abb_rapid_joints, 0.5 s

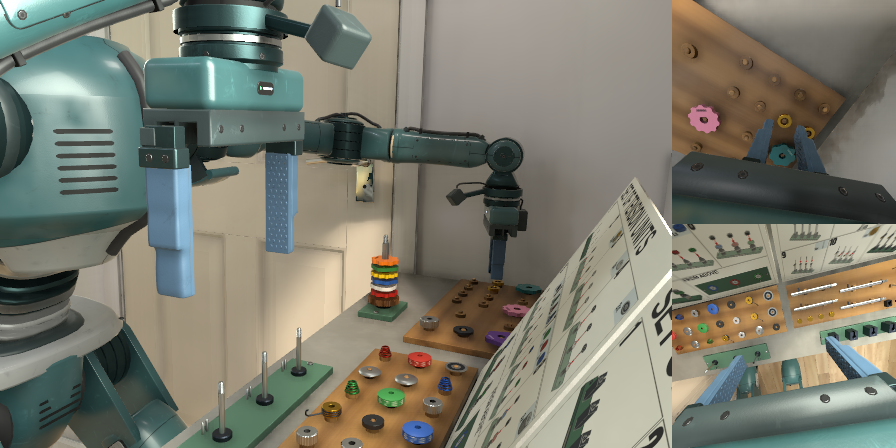R joints 89 43 -62 116 -78 115 -105, 379 -174 235, 0 0 -100, 0 -100 0, 110. L joints 71 73 -72 71 85 -88 12, 449 557 55, -1 0 -100, -26 97 0, 31. Torso joints 324. Base. Camera 589 -485 326, -40 90 -19, 91 41 2
T_ROB_R: MoveAbsJ [88.8,43.4,-61.8,115.6,-78.3,114.8,-105.5], vmax, fine, tool0;
T_ROB_R: g_MoveTo 110.0;
T_ROB_L: MoveAbsJ [70.5,73.2,-72.3,70.7,85.2,-88.0,11.5], vmax, fine, tool0;
T_ROB_L: g_MoveTo 30.5;
Set_torso [323.7];
Set_base [0.0,0.0,0.0];

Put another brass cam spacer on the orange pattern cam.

T_ROB_L: MoveAbsJ [68.5,73.0,-72.7,70.5,85.3,-85.5,11.6], vmax, fine, tool0;
Set_base [-0.1,0.0,0.0];
